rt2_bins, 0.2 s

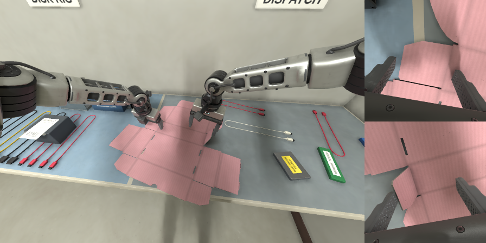R 482 -85 86, 5 10 -99, 36 92 11, 92. L 570 148 17, 26 -8 -96, -36 -93 -1, 89. Base. Head 0 45. Camera 117 -1 484, 71 0 -70, 0 -100 0

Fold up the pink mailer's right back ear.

0 135 145 126 160 116 128 46 128 128 128 128 128 128 46 128 128 128 128 128
